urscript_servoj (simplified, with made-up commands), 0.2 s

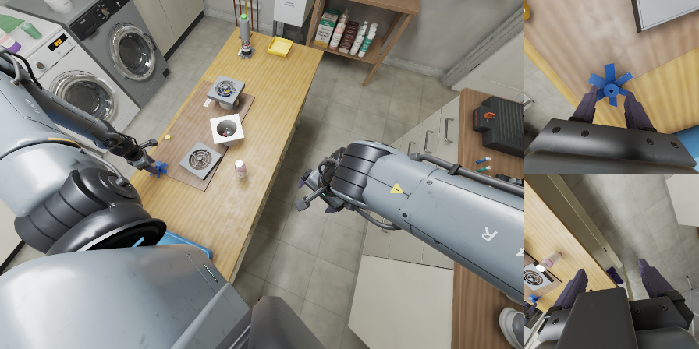R joints 136 -3 -132 112 -34 28 -158, 392 11 350, 0 0 -100, 0 -100 0, 94. L joints 6 102 -94 98 -3 4 -107, 44 644 68, 0 0 -100, -28 -96 0, 48. Torso joints 709. Base. Camera 198 39 855, 24 24 -94, 72 -70 0
right: servoj([2.3659, -0.0578, -2.2956, 1.9586, -0.5992, 0.4919, -2.7503])
right: rq_move(0)
left: servoj([0.1052, 1.7882, -1.6344, 1.7081, -0.0451, 0.0773, -1.8748])
left: rq_move(124)
set_torso([0.709])
set_base([0.000, 0.000, 0.0000])

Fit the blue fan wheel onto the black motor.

left: servoj([0.1036, 1.7616, -1.6350, 1.6840, -0.0427, 0.0751, -1.8730])
set_base([0.000, 0.000, 0.0003])
